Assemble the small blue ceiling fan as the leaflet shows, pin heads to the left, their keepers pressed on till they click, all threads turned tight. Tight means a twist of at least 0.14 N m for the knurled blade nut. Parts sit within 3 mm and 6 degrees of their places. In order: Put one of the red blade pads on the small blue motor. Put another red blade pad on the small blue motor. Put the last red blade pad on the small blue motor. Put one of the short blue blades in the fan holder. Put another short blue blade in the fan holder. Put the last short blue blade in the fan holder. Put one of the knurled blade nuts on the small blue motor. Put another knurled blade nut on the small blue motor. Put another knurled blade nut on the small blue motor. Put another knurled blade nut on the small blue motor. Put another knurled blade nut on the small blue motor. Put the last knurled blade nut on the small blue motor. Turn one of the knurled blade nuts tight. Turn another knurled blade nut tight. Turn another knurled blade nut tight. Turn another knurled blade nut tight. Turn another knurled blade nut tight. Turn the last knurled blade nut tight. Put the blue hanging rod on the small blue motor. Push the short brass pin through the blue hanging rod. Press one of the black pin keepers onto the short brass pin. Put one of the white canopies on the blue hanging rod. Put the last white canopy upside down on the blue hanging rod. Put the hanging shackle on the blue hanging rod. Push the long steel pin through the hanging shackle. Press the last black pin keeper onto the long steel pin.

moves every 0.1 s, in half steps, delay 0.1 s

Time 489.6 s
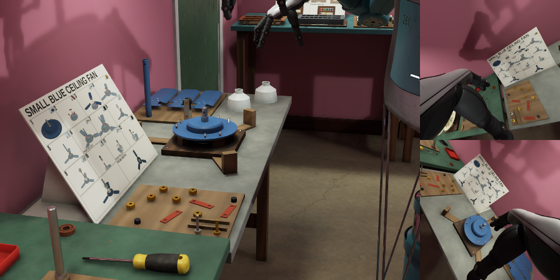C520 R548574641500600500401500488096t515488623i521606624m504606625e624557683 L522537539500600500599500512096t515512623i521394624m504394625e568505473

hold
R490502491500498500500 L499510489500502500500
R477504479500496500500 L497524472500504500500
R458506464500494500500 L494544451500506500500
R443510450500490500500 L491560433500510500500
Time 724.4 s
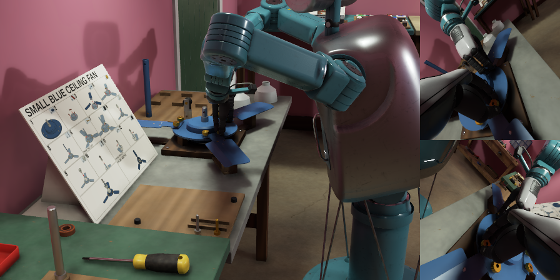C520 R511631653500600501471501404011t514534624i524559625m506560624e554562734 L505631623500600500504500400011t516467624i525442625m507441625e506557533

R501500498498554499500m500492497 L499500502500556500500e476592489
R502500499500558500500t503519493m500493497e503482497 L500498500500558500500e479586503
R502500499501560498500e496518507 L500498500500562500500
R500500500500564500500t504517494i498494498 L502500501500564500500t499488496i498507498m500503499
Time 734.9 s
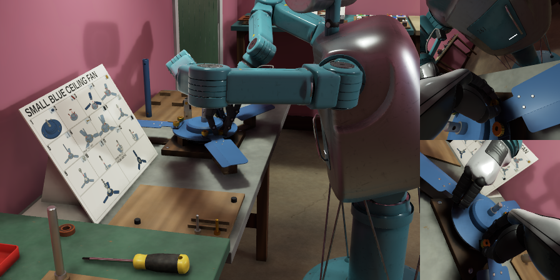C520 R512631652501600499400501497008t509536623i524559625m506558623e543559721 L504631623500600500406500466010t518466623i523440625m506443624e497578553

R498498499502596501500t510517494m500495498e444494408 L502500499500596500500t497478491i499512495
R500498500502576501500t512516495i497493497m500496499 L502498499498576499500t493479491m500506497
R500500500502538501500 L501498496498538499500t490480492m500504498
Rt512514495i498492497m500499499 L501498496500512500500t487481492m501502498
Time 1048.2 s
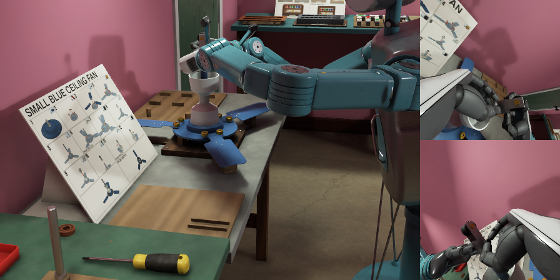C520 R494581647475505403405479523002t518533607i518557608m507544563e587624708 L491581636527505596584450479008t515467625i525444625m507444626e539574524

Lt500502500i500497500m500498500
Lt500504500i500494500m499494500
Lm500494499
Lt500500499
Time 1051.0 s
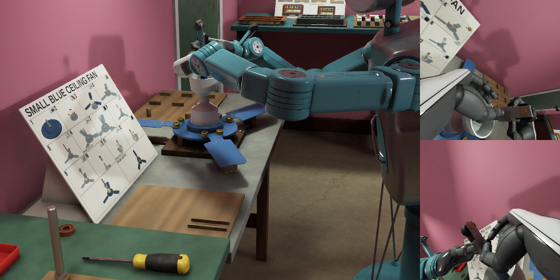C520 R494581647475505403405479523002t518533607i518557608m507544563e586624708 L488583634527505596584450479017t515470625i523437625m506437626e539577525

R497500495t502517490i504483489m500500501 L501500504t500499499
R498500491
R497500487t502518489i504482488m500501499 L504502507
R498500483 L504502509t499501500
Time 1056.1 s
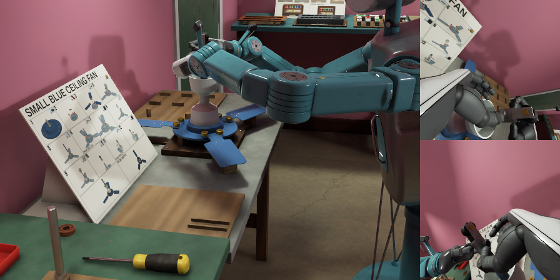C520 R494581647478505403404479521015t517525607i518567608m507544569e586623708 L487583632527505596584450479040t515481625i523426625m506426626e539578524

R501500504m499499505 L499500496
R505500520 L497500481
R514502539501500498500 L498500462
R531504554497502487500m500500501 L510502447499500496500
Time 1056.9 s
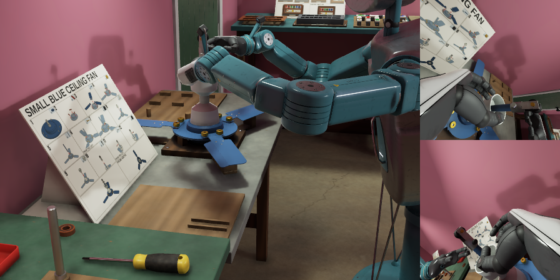C520 R508582665477504403403505523015t518526606i518568607m506543574e600621724 L493583613526503597581444480040t515481625i523426625m506426626e548579508

R578506566487502455500 L544504421499500487500
R578506564487500455500 L544504421497500487500
R578506564487500455500 L544504421497500487500
R578506566487500455500 L543504423499500487500
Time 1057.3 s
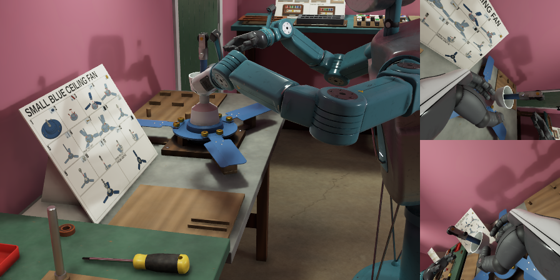C520 R524584679476502403410538523015t518526606i518568607m506543574e617615735 L503584596525502597575437482040t515481625i523426625m506426626e561580495

R576506566487500455500 L541504424499500489500
R569506560488500460500 L537504431499500489500
R559504551488500466500 L532504442499500489500
R544504538490500475500e548466515 L522504456
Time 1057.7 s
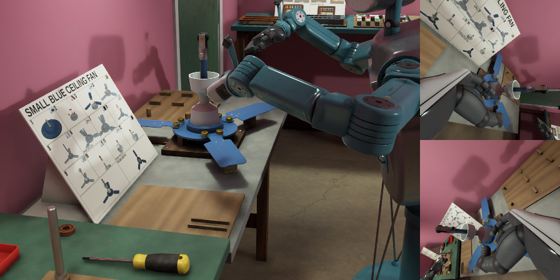C520 R539585692475501403426564519015t518526606i518568607m506543574e632606742 L511585582524500597570431483040t515481625i523426625m506426626e574581486

R531502525494500482500 L515502469499502496500
R515500512 L508500484
hold
hold
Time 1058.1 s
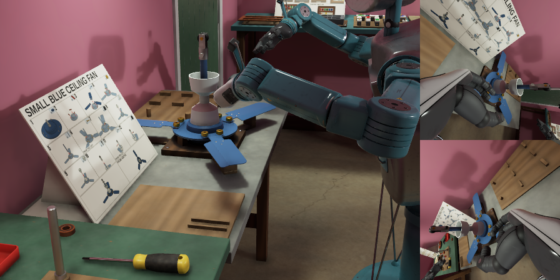C520 R543585695475500403431571518015t518526606i518568607m506543574e636603743 L513585578524500597569429483040t515481625i523426625m506426626e577581485

hold
hold
hold
hold
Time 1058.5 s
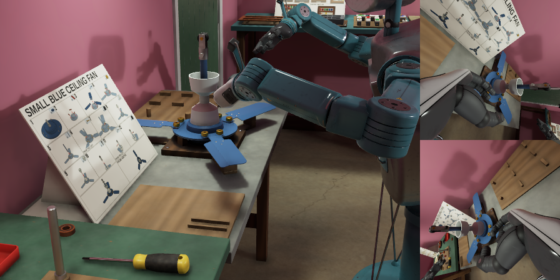C520 R543585695475500403431570518015t518526606i518568607m506543574e636603743 L513585578525500597568429483040t515481625i523426625m506426626e577581485

hold
hold
hold
hold
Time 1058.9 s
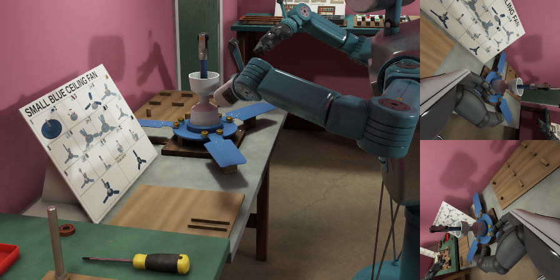C520 R543585695475500403431570518015t518526606i518568607m506543574e636603743 L513585578525500597569429483040t515481625i523426625m506426626e577581485

done
